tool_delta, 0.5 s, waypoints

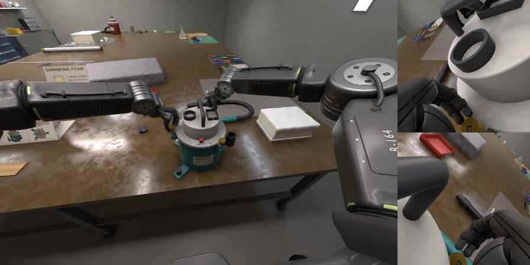R 64 356 534, 0 100 0, -29 0 96, 31, tips 12 17 104, 20 61 105, 5 61 105, -8 34 53, -19 33 48. L -110 357 415, 0 100 0, -39 0 -92, 32, tips 13 -17 105, 20 -61 106, 5 -61 105, -8 -34 55, -18 -33 49. Base. Head -8 43. Camera 569, 0 68 73, 100 0 0

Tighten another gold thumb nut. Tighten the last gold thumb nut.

R497500500499500419500t500500500i500500500m500499500r500500502l500500501 L502498500500500419499t500500500i501499500m500499500r500500499l500500500 B500500500
